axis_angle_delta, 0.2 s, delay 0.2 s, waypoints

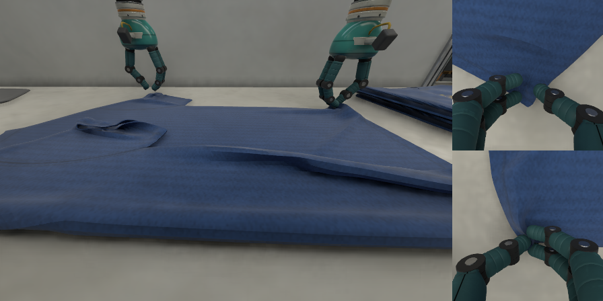R 572 -261 827, 0 -1 -100, 0 100 -1, 0, tips 0 -5 142, 12 7 144, -12 7 144. L 691 221 844, 6 0 -100, 1 100 0, 12, tips 0 15 145, 12 -14 147, -12 -14 147. Base. Head 0 32. Camera 185 0 930, 85 0 -53, 0 -100 0

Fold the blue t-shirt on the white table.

right position: 0.0 0.0 -0.1; thumb: 0.0 2.3 -1.4; index: 0.0 -2.0 -1.0; middle: 0.0 -1.9 -1.0
left position: -0.2 -0.2 0.0; rotation: 0.00 1.00 -0.04 1.3; gripper: 2.7; thumb: 0.0 0.8 0.0; index: 0.0 -0.9 -0.1; middle: 0.0 -0.9 -0.1
base: -0.1 0.0 0.0
